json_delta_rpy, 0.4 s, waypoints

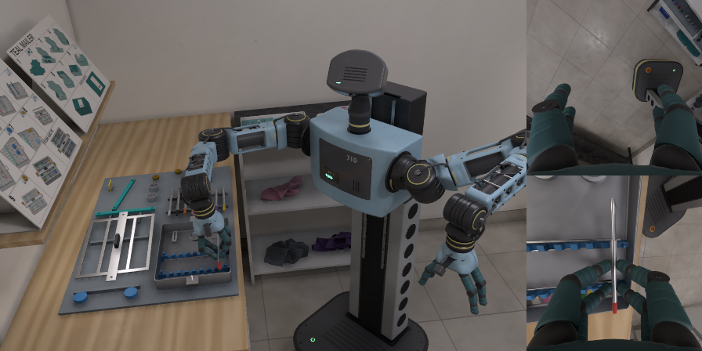R 506 -129 60, -12 10 -99, -79 60 16, 3, tips 19 -10 130, 19 9 131, -19 10 131, -19 -10 130. L 252 441 111, 0 0 -100, 0 -100 0, 112, tips 19 66 131, 19 -66 131, -19 -66 131, -19 66 131. Base. Camera 1131 837 980, -55 -66 -51, -74 67 -6

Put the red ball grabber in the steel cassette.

{"right": {"position": {"x": -1.3, "y": -1.5, "z": -14.0}, "rotation": {"roll": -0.8, "pitch": -0.5, "yaw": -0.1}, "grip": 0.00, "thumb": {"thumb_x": 0.0, "thumb_y": 7.3, "thumb_z": -3.1}, "index": {"index_x": 0.0, "index_y": -11.7, "index_z": -4.8}, "middle": {"middle_x": 0.0, "middle_y": -12.2, "middle_z": -5.5}, "ring": {"ring_x": 0.0, "ring_y": 11.0, "ring_z": -4.8}}, "left": {"position": {"x": 0.1, "y": -0.4, "z": -0.3}, "rotation": {"roll": 0.1, "pitch": 0.0, "yaw": 0.0}}, "base": {"forward": -0.1, "left": 0.3, "turn_left": 0.0}}
